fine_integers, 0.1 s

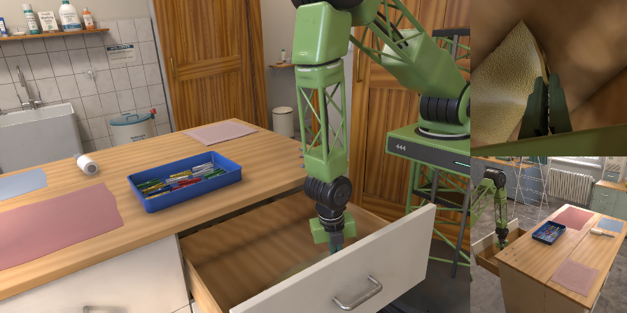R 605 53 662, -17 -1 -99, -86 49 14, 5. Base. Camera 1146 568 1284, -42 -83 -37, -87 48 -10
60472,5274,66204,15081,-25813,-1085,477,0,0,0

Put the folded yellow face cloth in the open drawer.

58887,5438,64212,15532,-26329,-616,403,3,3,0
